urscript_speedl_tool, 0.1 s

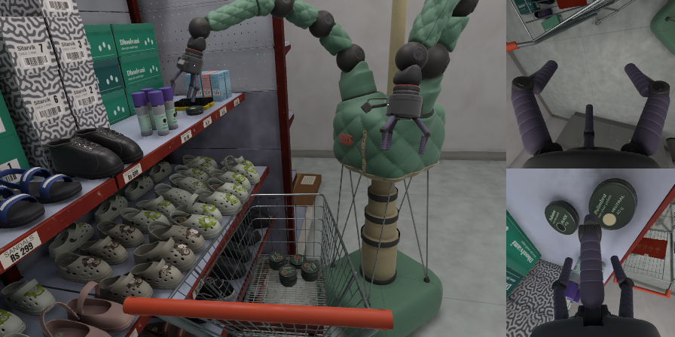R -275 208 1237, -36 92 -14, 86 38 34, 80. L 350 336 828, -20 93 -30, -5 29 96, 102. Camera 1383, -4 39 92, 100 10 0

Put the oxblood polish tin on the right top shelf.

speedl(in_tool([-0.160, 0.160, -0.053, 0.06, -0.12, -0.12]), a=5) # right
rq_move(54) # right
speedl(in_tool([0.000, 0.000, 0.000, 0.00, 0.00, 0.00]), a=5) # left
rq_move(0) # left
